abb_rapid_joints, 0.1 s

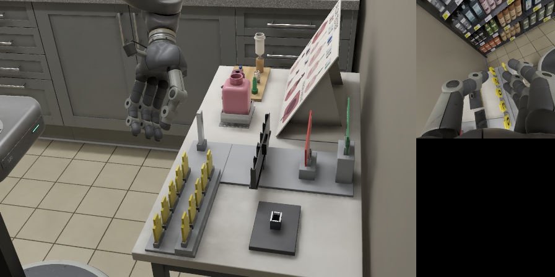R joints -16 20 16 114 -83 96 -118, 520 21 266, 15 -78 -61, -79 28 -54, 31, tips 0 -6 173, 30 55 178, 0 49 181, -30 55 178. Torso joints 737. Base. Camera 813 -834 835, -19 80 -57, 98 19 -6
MoveAbsJ [-15.9,20.0,15.6,113.7,-83.0,95.7,-118.2], vmax, fine, tool0;
g_MoveTo 30.8;
Set_thumb [0.0,-5.5,173.0];
Set_index [30.3,55.3,178.2];
Set_middle [0.0,48.6,180.7];
Set_ring [-30.3,55.3,178.2];
Set_torso [736.8];
Set_base [0.0,0.0,0.0];

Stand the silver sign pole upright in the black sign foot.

MoveAbsJ [-16.2,18.5,16.5,114.4,-81.6,93.4,-108.7], vmax, fine, tool0;
g_MoveTo 26.4;
Set_thumb [0.0,-4.6,171.8];
Set_index [30.3,54.4,178.1];
Set_middle [0.0,44.6,178.7];
Set_ring [-30.3,54.4,178.1];
Set_base [0.1,0.0,0.0];
